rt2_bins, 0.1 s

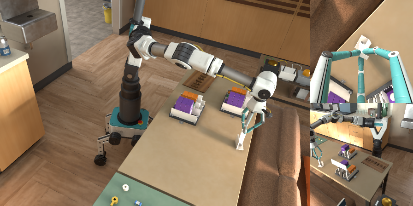R 658 -561 912, 0 0 -100, -100 8 0, 7, tips 0 -8 198, 9 4 198, -10 5 198. Base. Camera 211 -1506 1781, -1 78 -63, 99 8 8

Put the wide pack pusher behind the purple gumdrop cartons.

0 127 129 130 128 128 128 232 128 128 128 128 128 128 129 128 127 128 128 128
